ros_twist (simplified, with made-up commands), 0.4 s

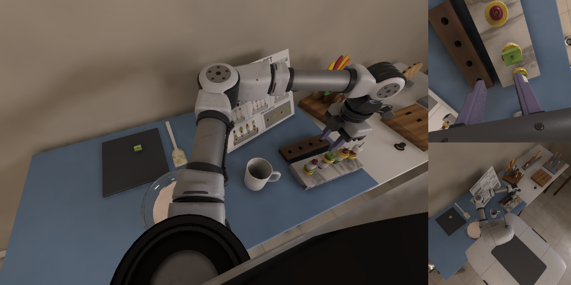R 426 -505 158, 1 0 -100, -98 19 -1, 39. Base. Head -22 52. Camera 240 -28 606, 57 -23 -79, -38 -93 0

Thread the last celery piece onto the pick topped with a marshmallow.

twist: {linear: {x: 0.095, y: 0.269, z: -0.002}, angular: {x: 0.02, y: 0.02, z: -0.48}}
gripper: {position: 0.039}
cmd_vel: {linear: {x: 0.000, y: 0.000}, angular: {z: 0.000}}
head: {pan: 0.00, tilt: 0.00}
